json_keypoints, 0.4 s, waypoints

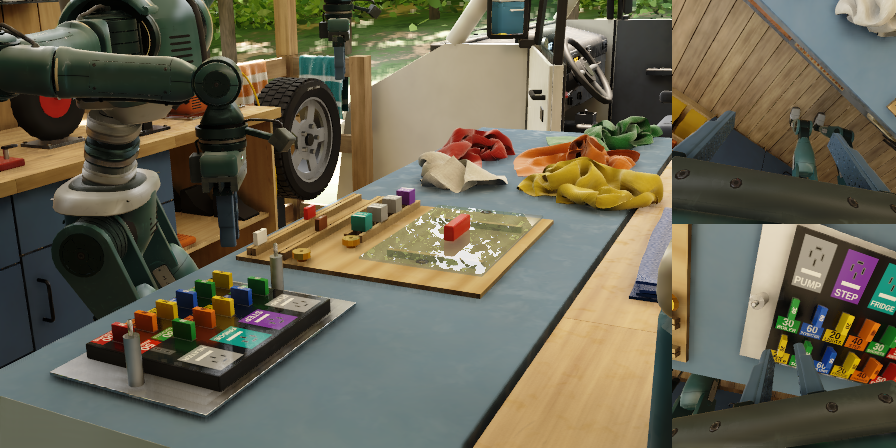R 277 -522 106, 0 -1 -100, 3 -100 1, 25. L 411 325 234, 0 0 -100, 0 -100 0, 110. Base. Camera 468 -1590 435, -4 96 -29, 100 3 -3
{"right": {"points": [276.7, -521.4, 226.4, 276.4, -499.9, 106.2, 277.8, -544.5, 106.5]}, "left": {"points": [411.1, 325.4, 353.9, 411.1, 260.4, 233.8, 411.0, 390.4, 233.9]}, "base": [0.0, 0.0, 0.000]}

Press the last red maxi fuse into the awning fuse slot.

{"right": {"points": [310.7, -378.1, 228.0, 302.1, -358.0, 107.9, 321.1, -398.4, 108.1]}, "left": {"points": [411.2, 325.4, 353.8, 411.3, 260.4, 233.8, 411.2, 390.4, 233.8]}, "base": [-0.2, -0.1, 0.000]}
